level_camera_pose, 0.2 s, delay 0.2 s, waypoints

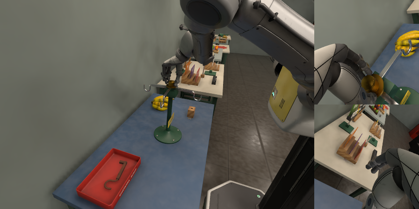R 253 202 1102, 0 100 0, 44 0 90, 104, tips 9 -10 133, 26 113 134, 7 112 136, -11 44 71. L 81 279 749, 0 100 0, 69 0 -73, 36, tips 14 -24 134, 26 -77 135, 6 -77 135, -11 -43 71. Base. Camera 616, 1 48 88, 100 -3 0
R563550525500600500544500590104t500500500i500500500m500500500r500500500 L520570437500600500569500427036t500500500i500500500m500500500r500500500 B500500500

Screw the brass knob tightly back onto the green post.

R563550526500600500545500590104r500499499 L521570438500600500600500509036m500501500r500500499
